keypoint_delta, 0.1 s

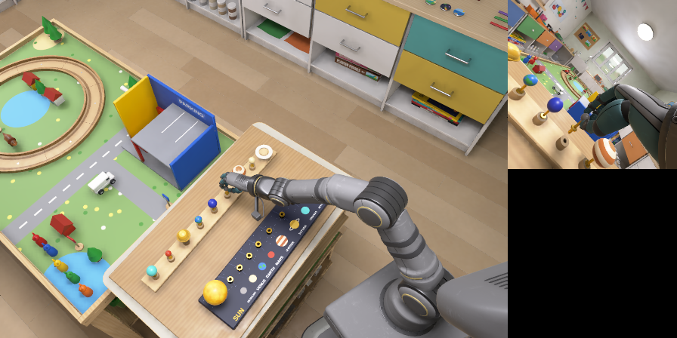R -125 1097 625, -41 88 25, -76 -48 44, 8, tips 12 26 105, 18 49 106, 3 44 105. Base. Camera 1970, -3 85 53, 100 4 0

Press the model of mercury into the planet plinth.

R504484444493497500504505492t501511497i499491497m500498499 B500500500
